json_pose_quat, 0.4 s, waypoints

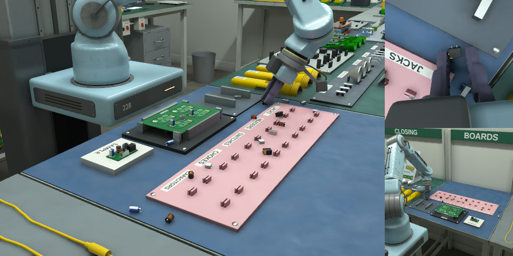R 489 115 10, -37 -28 -88, -60 80 0, 19. Base. Camera 839 -766 319, -50 78 -38, 84 54 0
{"arm": {"position": [0.489, 0.115, 0.010], "rotation": [0.227, 0.307, -0.921, 0.078], "gripper": 0.019}, "base": [0.000, 0.000, 0.000]}

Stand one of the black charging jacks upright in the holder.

{"arm": {"gripper": 0.000}}
